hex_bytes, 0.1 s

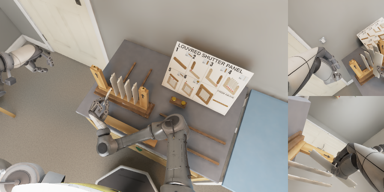R -218 894 386, 37 -4 93, -91 -24 35, 2, tips 16 38 134, 25 57 135, 6 55 135, -11 47 60. L -405 655 438, 15 98 16, -51 21 -84, 14, tips 16 -33 134, 25 -63 135, 7 -63 136, -11 -41 63. Base. Camera 1100, -2 91 42, 100 2 0

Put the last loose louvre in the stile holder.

85D89F8E77E3832703FF6800800800800800800800800800800800800800800800800800800DD3800800800800800800800800800800800800800800800
